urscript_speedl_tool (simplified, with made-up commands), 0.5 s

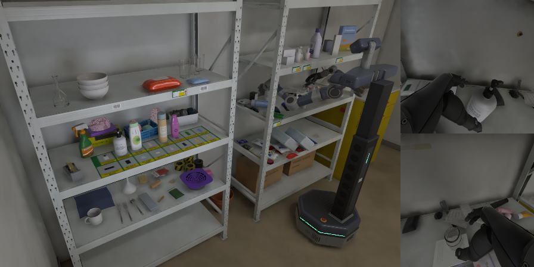R 1047 792 2552, -64 77 -4, -6 0 100, 67, tips 15 6 124, 24 88 125, 6 87 125, -10 40 66, -22 39 60. L 608 817 2391, 53 65 55, 72 0 -69, 94, tips 15 8 124, 24 -101 126, 6 -101 125, -10 -40 66, -21 -39 60. Base. Camera 942, 0 47 88, 100 0 0

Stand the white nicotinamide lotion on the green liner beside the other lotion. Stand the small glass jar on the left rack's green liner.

right: speedl(in_tool([0.003, 0.008, 0.013, 0.00, 0.00, 0.00]), a=5)
right: rq_move(78)
right: set_thumb([0.000, 0.000, 0.000])
right: set_index([0.000, 0.000, 0.000])
right: set_middle([0.000, 0.000, 0.000])
right: set_ring([0.000, 0.000, 0.000])
right: set_little([0.000, 0.000, 0.000])
left: speedl(in_tool([0.002, -0.013, 0.021, 0.00, 0.00, 0.00]), a=5)
left: rq_move(4)
left: set_thumb([0.000, 0.000, 0.000])
left: set_index([0.000, 0.000, 0.000])
left: set_middle([0.000, 0.000, 0.000])
left: set_ring([0.000, 0.000, 0.000])
left: set_little([0.000, 0.000, 0.000])
set_base([0.000, 0.000, 0.000])
